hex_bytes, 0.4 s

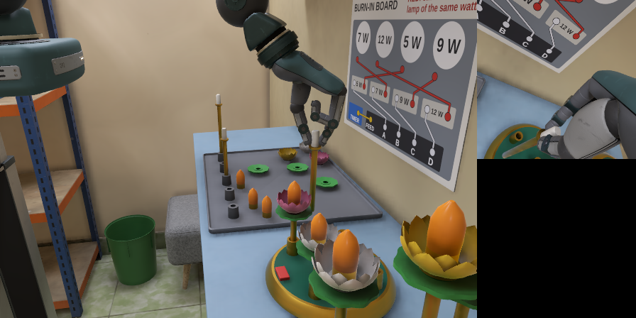R 119 181 555, 0 100 0, 97 0 -26, 1, tips 15 34 124, 16 56 126, 7 45 64. Base. Camera 1193, -1 36 93, 100 3 0

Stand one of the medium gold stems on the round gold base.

52EB6583F80C7FD932FE6800800800800800800800800800800800800
